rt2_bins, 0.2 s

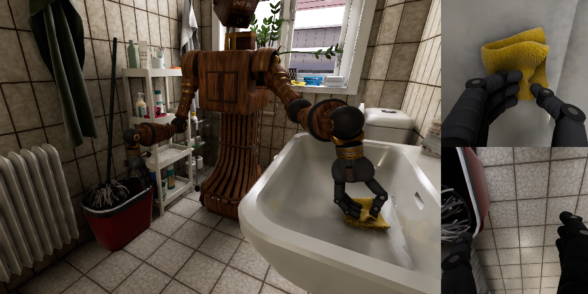R 578 -237 482, 0 0 -100, 0 100 0, 126, tips 0 -75 145, 23 74 147, 0 74 147, -23 74 147. L 633 666 671, 5 29 -96, 11 95 29, 16, tips 0 33 145, 23 2 140, 0 0 142, -23 -1 142. Camera 1216 580 1011, -82 -45 -34, -48 88 1

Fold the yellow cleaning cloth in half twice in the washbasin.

0 128 128 128 128 128 128 0 128 128 128 128 128 128 128 128 128 128 128 128 128 129 127 103 125 127 223 128 128 128 128 128 128 128 128 128 128 128 128
